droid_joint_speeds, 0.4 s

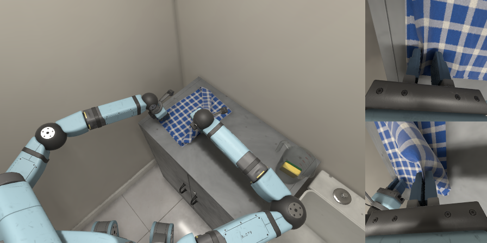R joints 71 68 -64 113 -109 76 98, 601 -396 1016, 49 9 -87, -69 -57 -45, 3. L joints 96 -16 -112 46 107 -60 6, 701 -215 924, 20 -23 -95, -81 -59 -3, 22. Torso joints 223. Camera 78 -403 1839, 54 9 -84, 4 -100 -8

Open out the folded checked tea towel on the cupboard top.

[0.00, 0.00, 0.00, 0.00, 0.00, 0.00, 0.00, 0.95, 0.01, -0.01, 0.00, 0.05, -0.02, 0.01, 0.06, 1.00, 0.000]
